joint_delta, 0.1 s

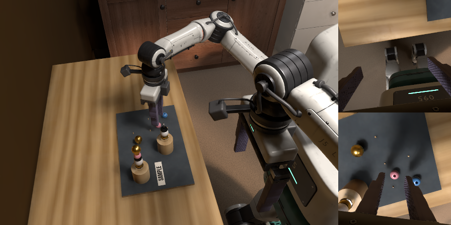R joints 126 56 -110 97 -70 98 -115, 450 -314 62, 1 0 -100, -43 -90 0, 39. L joints 157 20 -104 86 151 -106 66, 295 75 279, 0 0 -100, 0 -100 0, 128. Torso joints 203. Base. Camera 490 365 807, -8 -68 -73, -99 16 -4

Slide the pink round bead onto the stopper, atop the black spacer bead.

R491504477516492472503500 L500501500502500501501500
